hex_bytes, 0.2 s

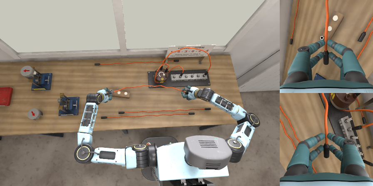R 352 1149 386, -32 87 36, 34 -25 91, 4, tips 19 -10 131, 19 9 131, -19 13 130, -19 -14 131. L -206 1138 363, 20 89 41, 38 32 -87, 4, tips 19 9 132, 19 -11 132, -19 -14 131, -19 12 131. Base. Camera 1306, 2 95 31, 100 -2 0

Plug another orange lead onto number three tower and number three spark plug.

8098C77E47408F38D2FFF800800800800800800800800800800800800A517E884A8AB8D771EFFF800800800800800800800800800800800800800800800
